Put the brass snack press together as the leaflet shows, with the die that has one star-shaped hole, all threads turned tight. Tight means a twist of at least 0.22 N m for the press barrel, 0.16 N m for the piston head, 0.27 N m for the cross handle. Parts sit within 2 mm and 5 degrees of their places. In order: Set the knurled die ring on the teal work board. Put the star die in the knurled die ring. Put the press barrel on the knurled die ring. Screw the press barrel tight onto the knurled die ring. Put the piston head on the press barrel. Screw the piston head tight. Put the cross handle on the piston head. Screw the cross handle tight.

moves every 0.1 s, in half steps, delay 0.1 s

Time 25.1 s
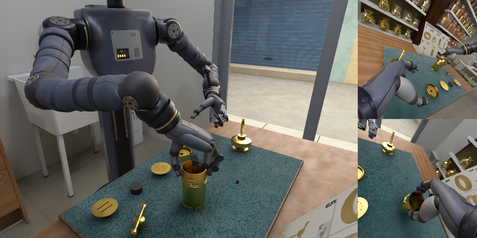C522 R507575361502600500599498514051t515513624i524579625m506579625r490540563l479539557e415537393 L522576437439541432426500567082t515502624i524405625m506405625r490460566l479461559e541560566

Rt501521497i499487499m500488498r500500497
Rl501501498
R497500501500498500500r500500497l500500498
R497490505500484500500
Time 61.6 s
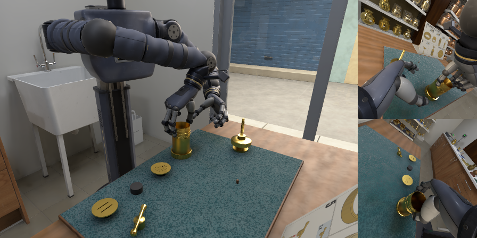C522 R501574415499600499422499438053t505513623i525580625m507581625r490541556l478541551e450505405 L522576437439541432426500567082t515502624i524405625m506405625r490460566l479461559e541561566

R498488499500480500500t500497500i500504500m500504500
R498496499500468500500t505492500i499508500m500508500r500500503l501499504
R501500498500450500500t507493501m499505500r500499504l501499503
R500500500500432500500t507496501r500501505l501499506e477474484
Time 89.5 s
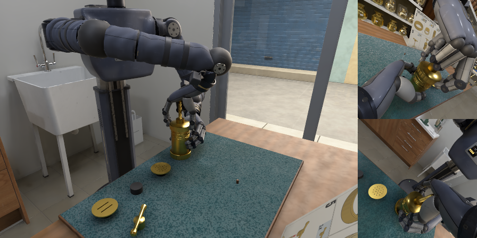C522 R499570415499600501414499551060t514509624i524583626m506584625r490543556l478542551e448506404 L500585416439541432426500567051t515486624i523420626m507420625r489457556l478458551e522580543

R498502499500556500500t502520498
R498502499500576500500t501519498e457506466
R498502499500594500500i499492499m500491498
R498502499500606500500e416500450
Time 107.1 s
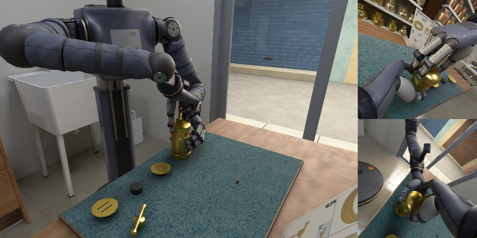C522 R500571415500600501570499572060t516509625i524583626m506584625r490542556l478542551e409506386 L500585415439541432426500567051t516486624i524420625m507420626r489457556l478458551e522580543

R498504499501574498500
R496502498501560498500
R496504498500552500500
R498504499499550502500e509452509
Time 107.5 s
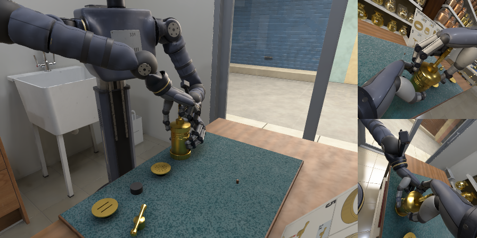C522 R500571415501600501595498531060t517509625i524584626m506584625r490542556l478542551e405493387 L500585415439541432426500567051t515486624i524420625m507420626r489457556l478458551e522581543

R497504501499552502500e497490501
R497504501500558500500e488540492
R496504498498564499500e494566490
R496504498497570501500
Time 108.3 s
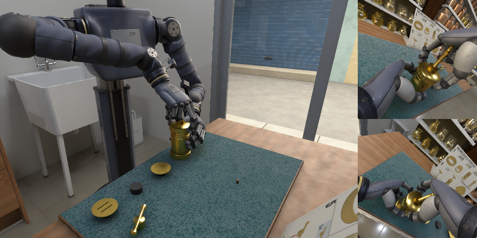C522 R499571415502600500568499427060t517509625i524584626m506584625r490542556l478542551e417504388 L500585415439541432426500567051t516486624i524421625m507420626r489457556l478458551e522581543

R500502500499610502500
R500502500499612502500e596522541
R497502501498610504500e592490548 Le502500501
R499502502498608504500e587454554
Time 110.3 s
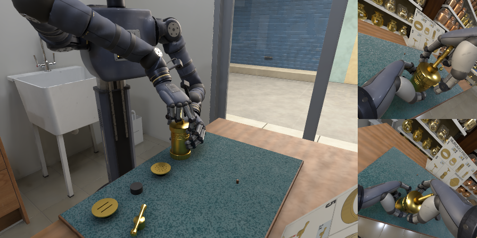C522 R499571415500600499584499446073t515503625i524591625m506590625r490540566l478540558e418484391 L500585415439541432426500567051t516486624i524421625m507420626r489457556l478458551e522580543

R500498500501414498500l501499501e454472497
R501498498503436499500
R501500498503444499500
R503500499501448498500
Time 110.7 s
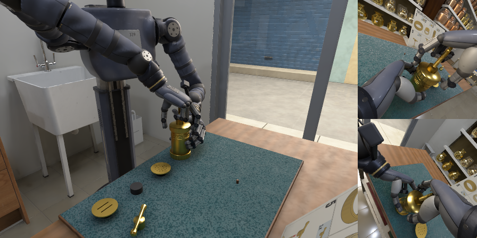C522 R499571415501600500600499499073t515503625i524591625m506590625r490540566l479539559e413477392 L500585415439541432426500567051t516486624i524421625m506420626r489457556l478458551e522580543

R505498496499462497500e524460524
R504496497498474499500e489516490
R498500499502478501500
R496500500502478501500
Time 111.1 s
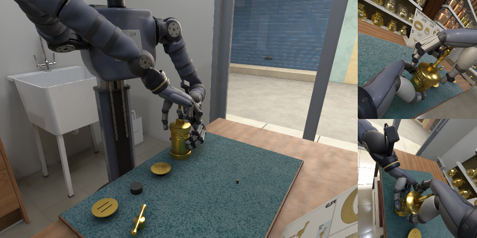C522 R499571415501600500597499523073t515503625i524591625m506590625r490540566l479539559e413477392 L500585415439541432426500567051t516486624i524421625m506420625r489457556l478458551e522580543

R500500500500478500500
R501500503500478500500
R500500500500478500500e476558481
R500500500500478500500
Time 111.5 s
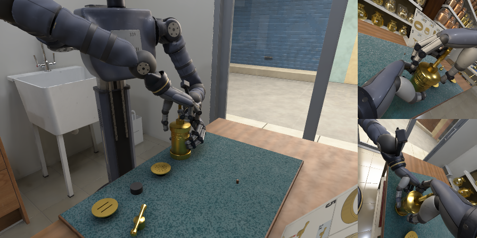C522 R499571415501600500592499538073t515503625i524591625m506590625r490540566l479539559e408488388 L500585415439541432426500567051t516486624i524421625m506420625r489457556l478458551e522581543

R500500500500478500500e486550488
R500500500500476500500
R499502497500458500500
R500500500500434500500
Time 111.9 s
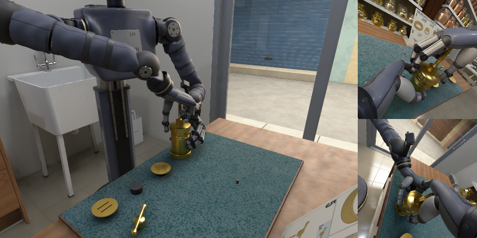C522 R499571414501600500581499558073t515503625i524591625m506590625r490540566l479539559e406499386 L500585415439541432426500567051t516486624i524421625m506420625r489457556l478458551e522580543

R502500501500416500500
R502500501500402500500e567540514
R502500501500394500500
R502500501500390500500e602512534
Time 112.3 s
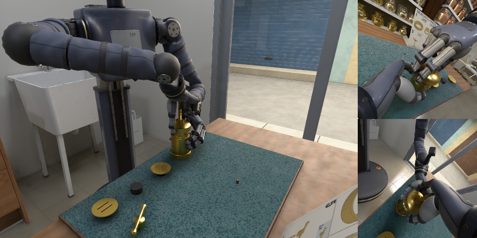C522 R499571414501600501524499597073t515503625i524591625m506590625r490540566l479539559e420510388 L500585415439541432426500567051t516486624i524421625m506420625r489457556l478458551e522581543

R502500501499390502500
R500500500499390502500
R500500500497392501500t500505500i500495500m500494500e589496550
R500500500497402501500t500504500i501500500m500497500
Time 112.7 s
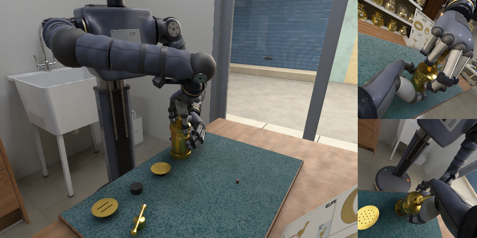C522 R499571415500600502446498584071t515504625i524590626m506589625r490540566l479539559e440510398 L500585415439541432426500567051t516486624i524421625m506420625r489457556l478458551e522580543

R500498500497418501500t500505500i500498500m500497500r500500499e555486537
R501500498497440501500t500499500i500496500m500496500r499500500
R501500498496460500500m500495500
R500500500497480501500i500495500m500495500
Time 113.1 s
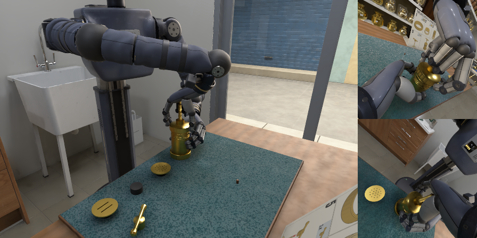C522 R499571415499600502413498550065t515505625i524585626m506584625r490540566l479539559e448509404 L500585415439541432426500567051t516486624i524421625m506420625r489457556l478458551e522580543

Ri500495500m500501500
Rt500503500i500499500m500499500
Rt500509500i500497500m500496499r500500498l500500499
R501500498498504499500t500515500i499494500m500492499r500500497l501500497
R500502500498518499500t500515500i499493500
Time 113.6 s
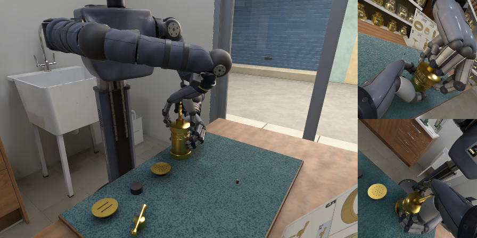C522 R499571415498600501412498548062t515507625i524583626m506584625r490540565l479539559e448509404 L500585415439541432426500567051t516486624i524421625m506420625r489457556l478458551e522580543

R498504499500538500500t501515499i499491499m500490498r500500497l501501497
R498504499500560500500r500500497e473506477
R500504500500580500500i499492499m500491499l500500498
R499502497500596500500t502515499r500501497l500500498e433504456
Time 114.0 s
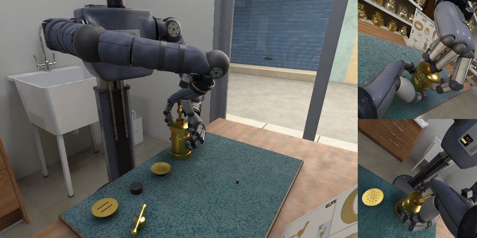C522 R499571415499600501433499575060t514508625i524582625m506583625r490540561l479540555e442510399 L500585415439541432426500567051t516486624i524420625m506420625r489457556l478458551e522580543

R499502497501606498500
R499504497500610500500r500501497l500501498e401502451
R499502497500612500500
R499502497500612500500e395486464
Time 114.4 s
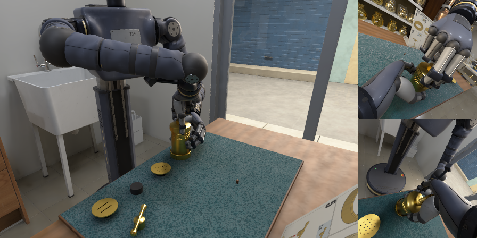C522 R500571415499600501505499600060t515508625i524583625m506584625r490541558l478540553e423510389 L500585415439541432426500567051t516486624i524420625m506420625r489457556l478458551e522580543

R497502496501608498500r500501499l500501499 Lt502471494
R496502498501598498500e425456484
R496502498498590499500e455428495
R498502499498574499500r500501499
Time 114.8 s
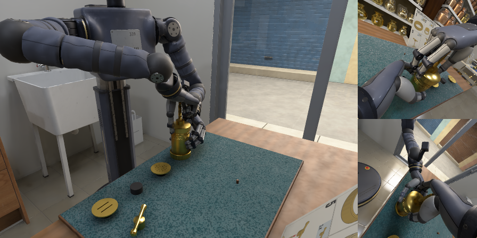C522 R500571415501600501573499568060t515508625i524583625m506584625r490542557l478542552e408500386 L500585415439541432426500567051t516486624i524420625m506420625r489457556l478458551e522580543

R498502499501556498500
R496502498500544500500e509432514
R496502498500540500500
R498502499499540502500e525434522
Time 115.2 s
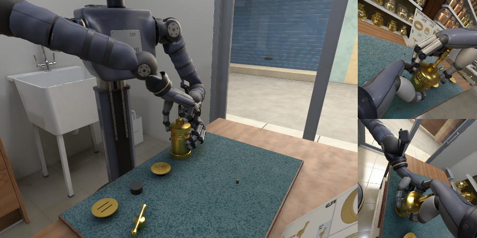C522 R500571415502600500594498533060t516508625i524583625m506584625r490542556l478542551e409485389 L500585415439541432426500567051t516486624i524420625m506420625r489457556l478458551e522580543

R496504500499542502500e516470513
R496504503499546502500e490516493
R497502501500552500500e479560480
R498502499500556500500e480574478
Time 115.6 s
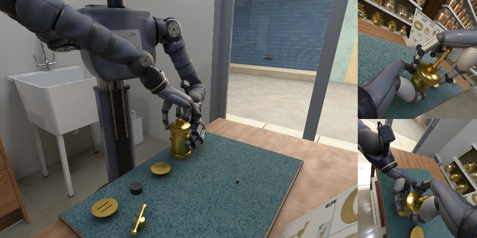C522 R500571415501600500600499501060t515508625i524583625m506584625r490542556l478542551e408487388 L500585415439540432426500567051t516486624i524420625m506420625r489457556l478458551e522581543

R498502499500562500500
R498502499499580502500
R499502502499600502500
R499502502500610500500t499514499e588524521
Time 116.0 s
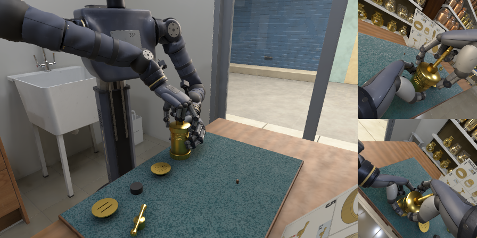C522 R499571415501600500586499449060t516508625i524583625m506584625r490542556l478542551e414497388 L500585415439541432426500567051t516486624i524420625m506420625r489457556l478458551e522581543

R500502500500610500500
R499502502499610502500e600512538
R499502502499610502500e596510545
R499502502501610503500
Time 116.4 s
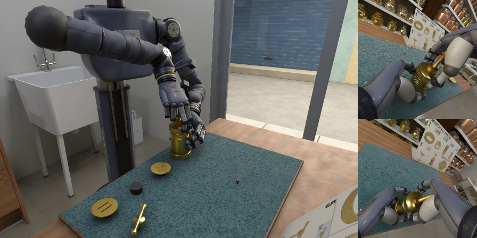C522 R500571414502600499521498402060t514508624i524582625m506583625r490542556l478542551e434500395 L500585415439541432426500567051t515486624i524421625m507420625r489457556l478458551e522581543

R498500504501608503500e570518543
R496502503501600503500t506515500i499493500e563482544 Le496494503
R501500503499586502500t510514500e550462542 L502500501500500500500
R503498499500564500500t513514500e537468533
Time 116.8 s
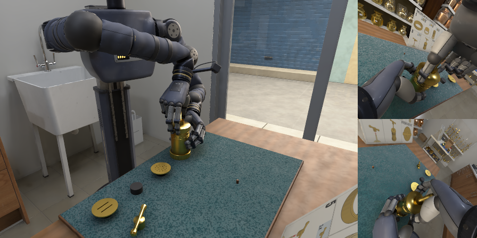C522 R499572415499600499448499415058t507509624i525583625m506581625r490542556l478542551e447499403 L500585415438541433426500568051t515486624i524420625m506420626r489457556l478458551e523580543

R504500497500544500500t514514500i498492499m499495499 Li498517498m500514497
R505500494500524500500t516514500i498491499m499497499 Lt501472493i498519497m500516496
R505502494t515511500m500499500
Rt514508500i499495500m500501500 Lt499473493i499521496m499518495
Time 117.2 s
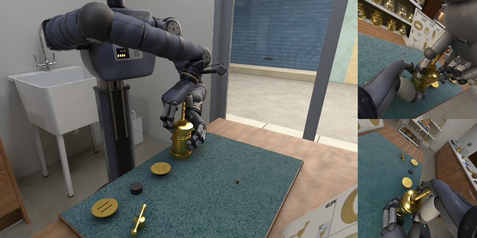C522 R499571415498600499427498431053t508511624i524582625m505577624r490542556l478542551e450498406 L501585415438541433427500568051t518483624i523417626m507418626r489457556l478458551e524580543

Rt513506500i499496500m500502500
R501500498500500500500t512504501i499497500 L501500498500500500500t498473494
Rm501500500
Ri499495500 Lt499471493i499519497m500516496
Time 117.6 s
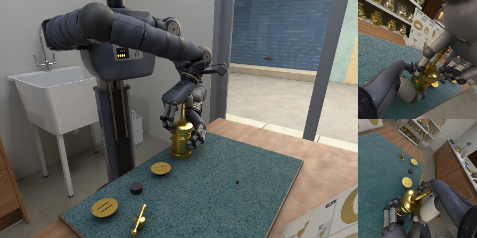C522 R499571416498600499427498431058t514509624i523583625m505579625r490542556l478542551e450498406 L501585415437541433427499568051t517485624i523419625m506420626r489457556l478458551e524580542

hold
R500500500 L500500500500500500500
hold
hold
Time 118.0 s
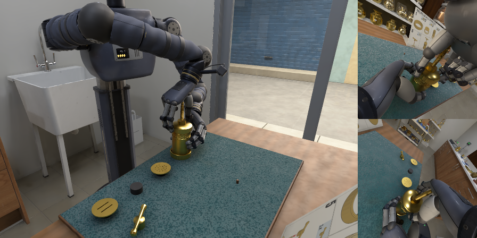C522 R498571416498600499427498431058t515509625i523584626m506579625r490542556l478542551e450498405 L501585415437541434427499569051t516486624i524420625m506420626r489457556l478458551e524579542

hold
R505500494500494500500t505506500 Lt500473494i499516498m500513497
R506500492501488498500t502503500i500498500 Lt500487499i499507500m500506499
R505498491499486497500t500499500i500501500m500501500 Lt500501500i500500499m500499500
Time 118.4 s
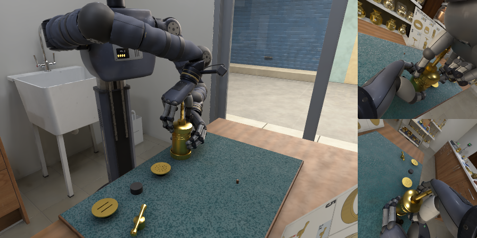C522 R499571415498600499430498429058t515508625i522584626m506579625r490542556l478542551e449497405 L501585415437541434427499568052t516485624i523419625m507419626r489457556l478458551e524579542

R503498495501488498500t500498500i500502500m500502500 Lt499502500i500499500m500499500
R504490497t500498500i500503500m500503500 Lt499503500i500498500m500497500
R503478499500496500500t501497500i500504500m500504500 Lt500503500i500496500m500496500
R500464500500486500500t501493500i501507500m500511500r500498502l501499502 Lt500509500i500491500m500491500r500501502l500501501
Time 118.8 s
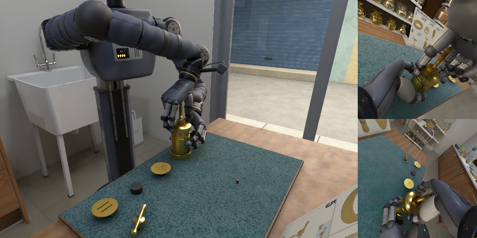C522 R499569415499600499434498425066t515505625i523587626m506584625r490542556l478542551e448496405 L501585415437541433427499568059t515490624i523416625m507416626r489457556l478458551e524580543

R500450500500474500500t500494500m500511500r500498506l500499503 Lt500513499i500490500m500491499r500500504l501502505
R498426495500458500500t500497500m500507500 Lt499509500i500494500r500501505l500501504
R496406487500446500500l501497503e453426487 L499496502t500503500r500501503l500501503
R487410464500440500500t500501500r500500502l501498503 L496482503499498497500t500499500r501503504l501502503
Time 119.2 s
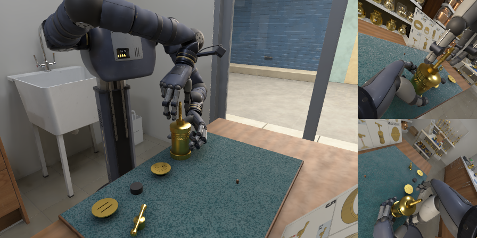C522 R499554413499600499459498409079t515500625i524593626m506594625r490540562l478540555e442484403 L501585415437540433427499568079t515501624i523407625m507407625r490458561l478460555e524580543

R481428441500440500500t500503500i500497500m500496500r500500504l501499505 L496466503t500498500l501501503
R473466416500440500500t500511500i500489500m500488500 L496456500r500501503
R469500403500440500500t500511500i500489500m500488500 L498452499t500495500i500505500m500504500r500499503l500499502
R468524400500440500500t500510500i500489500m500488500e387516457 L499460497t500487500i500512500m500512500
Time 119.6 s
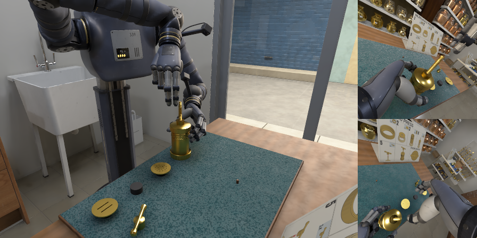C522 R494545397500600498503498400060t515508625i524583626m506584625r490540566l479539560e420479393 L500576416438541433426500568075t515498624i523409625m507408625r490460565l478461558e525580541

R471536404500438500500t500510500i500490500 L500472500t500487500i500512500m500512500
R472544407500438500500t500509500i500495500m500495500 Lt500496500i500501500m500501500
R472552407500440500500t500502500i500496500m500496500 L500494500t502487500i500505500m500502500r500500498l501500499
R471554408501440498500t500503500 Lt503475497i499511499m500508498r500500497l501500497
